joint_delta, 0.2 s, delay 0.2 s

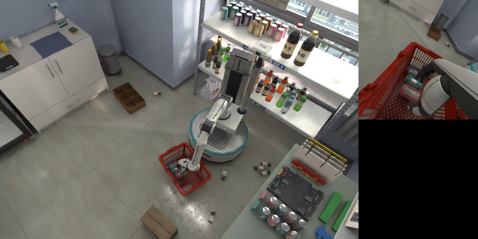R joints -1 77 80 -61 53 147, 605 -116 203, 14 1 -99, -46 -88 -8, 78, tips 21 17 176, 34 116 178, 9 116 178, -14 57 94, -30 56 85. Torso joints 202. Base. Camera 1421 325 2333, -51 -30 -81, -51 86 1

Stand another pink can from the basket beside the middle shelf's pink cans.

R498523477501500501501t500500500i500500500m500500500r499500500l500500500 B500500500
